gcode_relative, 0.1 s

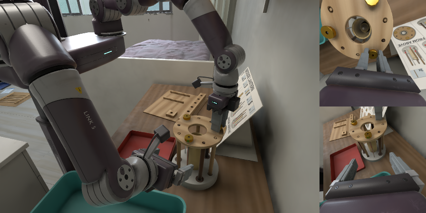R 507 -109 226, 5 82 -57, 100 -7 -1, 94. L 573 102 228, -1 1 -100, 25 97 0, 26. Base. Camera 666 -402 598, -46 72 -52, 86 51 -4

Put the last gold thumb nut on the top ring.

T2 G91 G1 X0.0 Y-0.1 Z0.0 A0.2 B0.0 C-11.9 S0.0
